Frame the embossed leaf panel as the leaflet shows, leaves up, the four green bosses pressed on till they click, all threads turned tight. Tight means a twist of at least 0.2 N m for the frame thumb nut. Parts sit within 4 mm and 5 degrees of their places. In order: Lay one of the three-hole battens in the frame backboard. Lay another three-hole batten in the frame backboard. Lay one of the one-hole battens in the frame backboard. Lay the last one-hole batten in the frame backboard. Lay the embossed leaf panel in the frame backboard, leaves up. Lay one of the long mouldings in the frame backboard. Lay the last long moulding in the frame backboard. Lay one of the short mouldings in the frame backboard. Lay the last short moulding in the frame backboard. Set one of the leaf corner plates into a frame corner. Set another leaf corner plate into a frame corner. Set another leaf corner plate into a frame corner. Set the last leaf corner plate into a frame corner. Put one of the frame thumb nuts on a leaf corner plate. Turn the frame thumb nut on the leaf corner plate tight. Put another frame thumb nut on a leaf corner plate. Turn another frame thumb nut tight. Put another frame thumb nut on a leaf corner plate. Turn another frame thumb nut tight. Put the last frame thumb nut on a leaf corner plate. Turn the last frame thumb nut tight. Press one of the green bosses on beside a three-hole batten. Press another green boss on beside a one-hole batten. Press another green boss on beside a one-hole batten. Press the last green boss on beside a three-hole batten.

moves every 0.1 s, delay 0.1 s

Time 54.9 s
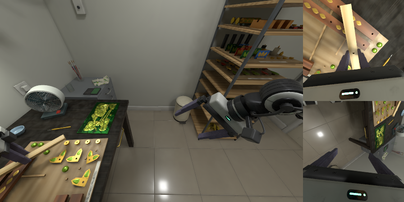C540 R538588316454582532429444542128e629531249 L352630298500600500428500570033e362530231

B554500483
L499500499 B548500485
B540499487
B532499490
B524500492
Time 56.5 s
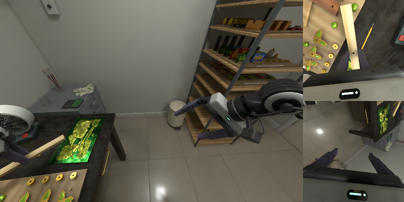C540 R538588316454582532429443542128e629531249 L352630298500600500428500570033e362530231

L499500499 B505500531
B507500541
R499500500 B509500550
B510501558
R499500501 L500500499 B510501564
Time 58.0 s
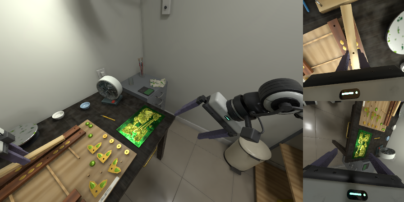C540 R537588316454583532429444542128e629531250 L351630298500600500428500570033e362530231

B506500538
R501500499 L501499501 B504500528
B503500517
R501500499 L501500501 B501500507
hold
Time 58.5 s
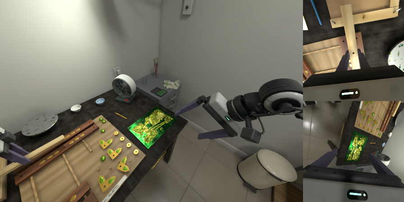C540 R538588316454583532429444542128e629531249 L352630298500600500428500570033e362530231

L500499500
hold
R500500501
hold
hold
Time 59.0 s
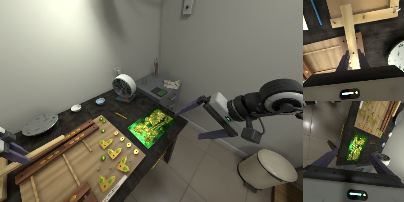C540 R538588316454582532429444542128e629531249 L352630298500600500428500570033e362530231

hold
L495500494
L489500486
L480499477
L473499469
L466500461
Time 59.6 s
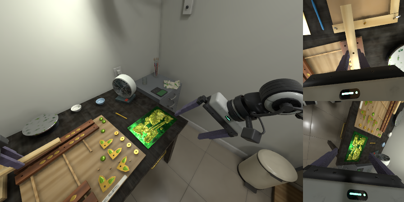C540 R538588316454582532429444542128e629531249 L345629291500600500428500570033e363527225

L461500455500499500500
L459499452
L458499452e504500481
L459499452e504504482
L462499454
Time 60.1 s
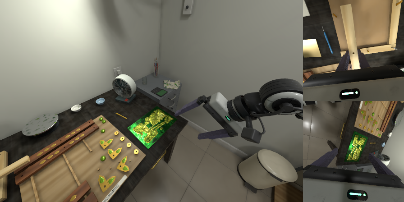C540 R538588316453582532429443542128e629532249 L323629265500600500428500569033e365525214

L468500462499499501500
L476500472
L487500486
L496499496
L500499500
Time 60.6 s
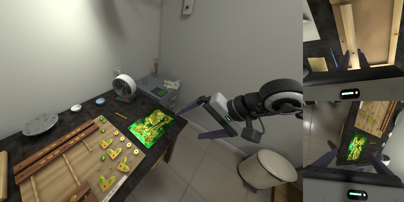C540 R538588316454582532429444542128e629532249 L310629250500600500427500568033e365527212

L500500500
hold
hold
hold
L501499486
L503500471
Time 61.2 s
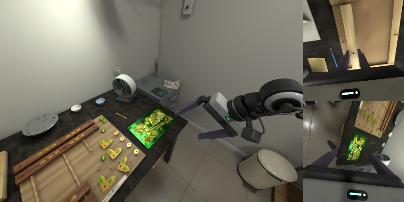C540 R538588316454582532429444542128e629531249 L310629250500600500427500568033e365527212

L503503465501501500500
L503506468
L502508481
L501510494
L500509500
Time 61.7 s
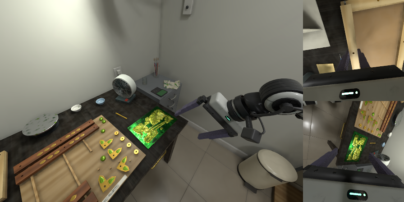C540 R538588316454582532429444542128e629532249 L311632235500600500428499569033e369528203

L500508500
L500507499
L500507500
L500508501501500499500
L500509501502500498500
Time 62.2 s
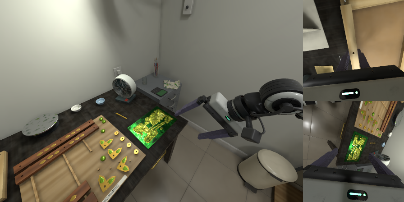C540 R538588316454582532429444542128e629531249 L311637235500600500428500569033e368530204

L500508500
L500505500
L500502500
L499502499
L499504499500500500500
